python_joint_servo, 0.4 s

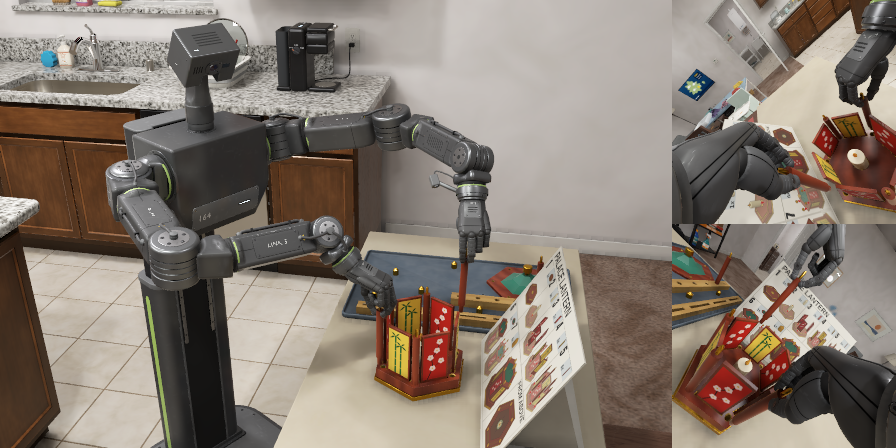R joints 83 22 -89 94 49 -59 51, 584 35 179, 12 2 -99, 86 50 12, 8, tips 14 28 105, 17 49 105, 3 47 104, -8 34 56, -18 33 50. L joints 103 33 -104 56 121 -60 -34, 673 197 274, -2 3 -100, -64 77 3, 7, tips 14 -27 105, 17 -48 105, 3 -46 105, -8 -34 56, -18 -33 50. Torso joints 770. Base. Camera 1419 -918 979, -64 64 -43, 71 70 -2
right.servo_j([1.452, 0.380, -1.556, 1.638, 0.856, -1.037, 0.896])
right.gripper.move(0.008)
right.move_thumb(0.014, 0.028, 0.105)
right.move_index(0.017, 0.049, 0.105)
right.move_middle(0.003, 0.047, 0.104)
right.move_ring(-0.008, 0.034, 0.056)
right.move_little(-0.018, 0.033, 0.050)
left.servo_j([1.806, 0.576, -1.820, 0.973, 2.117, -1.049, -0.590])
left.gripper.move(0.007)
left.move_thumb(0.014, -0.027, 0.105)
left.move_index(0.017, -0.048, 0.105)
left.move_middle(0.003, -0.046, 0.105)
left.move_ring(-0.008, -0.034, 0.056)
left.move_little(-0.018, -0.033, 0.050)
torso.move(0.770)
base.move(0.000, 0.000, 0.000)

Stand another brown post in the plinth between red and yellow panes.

right.servo_j([1.449, 0.381, -1.553, 1.639, 0.854, -1.031, 0.899])
right.gripper.move(0.000)
right.move_thumb(0.014, 0.040, 0.101)
right.move_index(0.017, 0.042, 0.103)
right.move_middle(0.004, 0.042, 0.102)
left.servo_j([1.666, 0.586, -1.849, 1.002, 2.097, -0.886, -0.633])
left.gripper.move(0.000)
left.move_thumb(0.013, -0.038, 0.102)
left.move_index(0.017, -0.042, 0.102)
left.move_middle(0.003, -0.042, 0.103)
